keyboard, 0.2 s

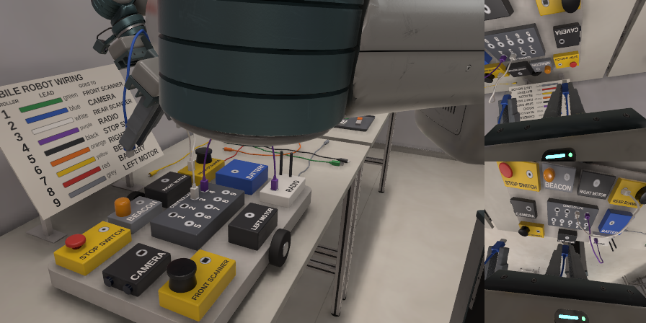R -141 222 798, 46 86 -23, 45 -1 89, 16. L -184 221 624, -55 79 28, -45 1 -89, 16. Base. Camera 542, 0 39 92, 100 0 0

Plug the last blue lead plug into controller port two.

R> w1 x16 L> w1 x16
